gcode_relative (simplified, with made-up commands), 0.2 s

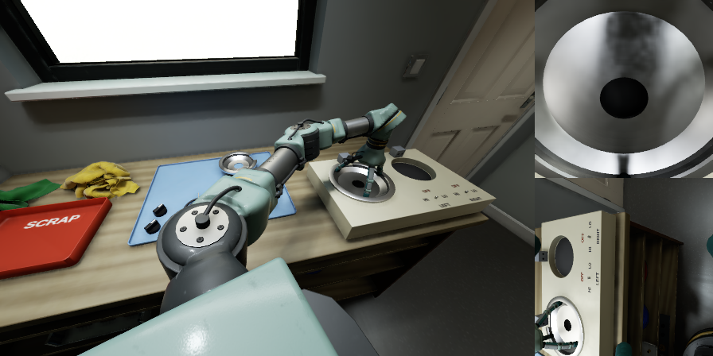R 744 -86 1306, 52 41 -75, -57 -49 -66, 142, tips 0 -82 147, 71 41 147, -71 41 147. L 620 392 1076, 0 0 -100, -41 91 0, 142, tips 0 92 142, 80 -44 142, -78 -45 142. Base. Head 64 40. Camera 65 78 1527, 33 69 -65, 90 -44 0

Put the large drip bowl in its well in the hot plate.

T2 M100 (thumb) 0.0 -12.2 6.3
T2 M100 (index) -14.7 8.5 10.0
T2 M100 (middle) 14.9 9.1 9.0
